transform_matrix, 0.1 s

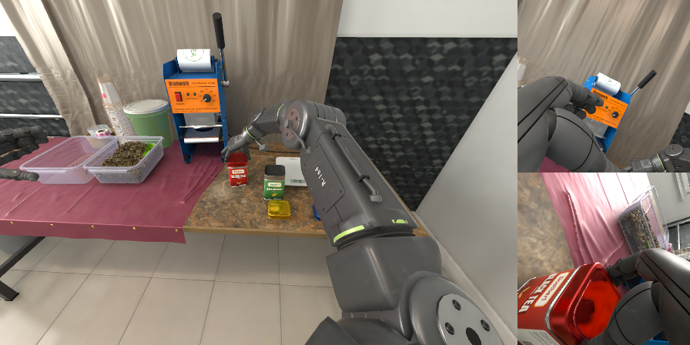R 674 -446 112, 29 -21 -93, 59 81 0, 77, tips 12 -6 104, 20 84 106, 5 83 105, -9 36 47, -19 35 42. L 587 24 350, -21 -97 -16, -88 25 -39, 81, tips 13 10 103, 18 -89 104, 3 -89 105, -11 -90 102, -24 -88 86. Camera 120 -60 514, 61 -55 -57, -67 -74 0
right matrix: -0.755 0.586 0.295 0.674 0.547 0.810 -0.211 -0.446 -0.362 0.002 -0.932 0.112; gripper: 0.077; thumb: 0.012 -0.006 0.104; index: 0.020 0.084 0.106; middle: 0.005 0.083 0.105; ring: -0.009 0.036 0.047; little: -0.019 0.035 0.042
left matrix: -0.419 -0.884 -0.206 0.587 -0.058 0.253 -0.966 0.024 0.906 -0.393 -0.157 0.350; gripper: 0.081; thumb: 0.013 0.010 0.103; index: 0.018 -0.089 0.104; middle: 0.003 -0.089 0.105; ring: -0.011 -0.090 0.102; little: -0.024 -0.088 0.086

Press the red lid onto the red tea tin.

right matrix: -0.758 0.585 0.289 0.672 0.546 0.811 -0.211 -0.446 -0.358 -0.002 -0.934 0.105; gripper: 0.061; thumb: 0.014 0.037 0.101; index: 0.020 0.063 0.108; middle: 0.005 0.060 0.103; ring: -0.009 0.036 0.046; little: -0.018 0.035 0.042
left matrix: -0.419 -0.884 -0.206 0.587 -0.057 0.252 -0.966 0.025 0.906 -0.393 -0.156 0.350
